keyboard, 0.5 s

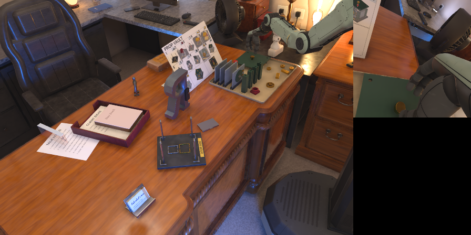R 410 880 1647, -1 100 -1, -34 1 94, 40, tips 20 27 149, 31 86 150, 8 86 150, -13 48 79. Base. Camera 983, -5 65 76, 100 8 0

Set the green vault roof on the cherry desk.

> d2 f14 w1
